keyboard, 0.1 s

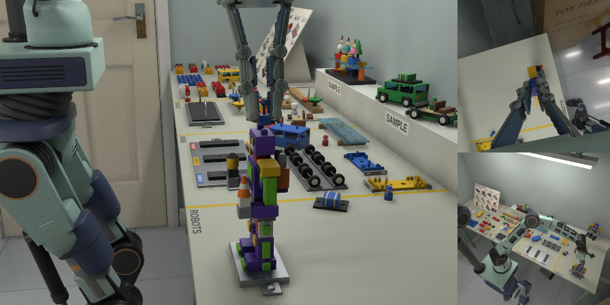R 39 131 578, 4 95 -30, -99 0 -13, 12. Base. Camera 349, 0 32 95, 100 1 0

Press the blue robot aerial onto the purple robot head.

> f1 x12
